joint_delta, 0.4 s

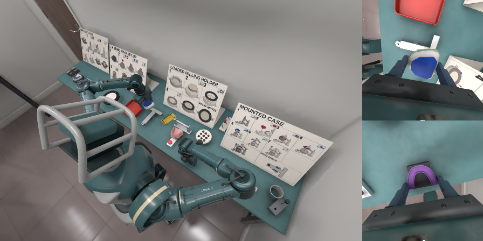R joints 96 34 -113 130 -99 72 90, 308 -104 21, 0 -1 -100, 10 -100 1, 73. L joints 110 78 -105 123 96 -91 -34, 360 332 133, 1 0 -100, 98 19 1, 71. Torso joints 381. Base. Camera 122 -375 947, 31 46 -83, 72 -69 -11

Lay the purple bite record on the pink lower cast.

R538506537510561527460487 L500500500500500499500486
